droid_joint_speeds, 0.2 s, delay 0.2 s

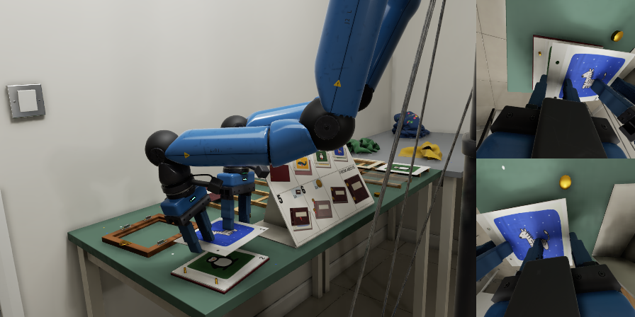R joints -46 21 63 8 -79 49, 405 159 79, -3 15 -99, -8 -99 -15, 55. L joints 18 6 83 10 -102 -23, 417 287 80, -15 -24 -96, -8 -96 25, 34. Torso joints 830. Base. Camera -78 914 433, 51 -83 -21, -85 -52 -5

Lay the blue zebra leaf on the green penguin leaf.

[-0.04, -0.03, -0.06, 0.00, 0.09, 0.03, 0.44, 0.03, -0.05, -0.05, -0.01, 0.09, -0.04, 0.65, 0.000, 0.000, 0.000, 0.00]
